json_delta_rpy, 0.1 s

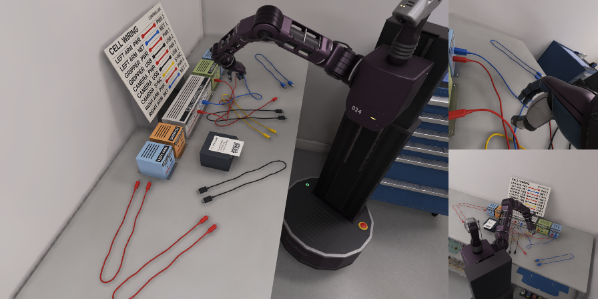R 199 -568 92, -4 -16 -99, -97 26 0, 30, tips 13 18 105, 20 61 105, 6 61 105, -9 34 55, -18 32 50. Base. Camera 993 237 831, -45 -51 -73, -74 67 0

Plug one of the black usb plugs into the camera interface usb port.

{"arm": {"position": {"x": -1.8, "y": 10.1, "z": 0.6}, "rotation": {"roll": 0.2, "pitch": 0.3, "yaw": -5.5}}}
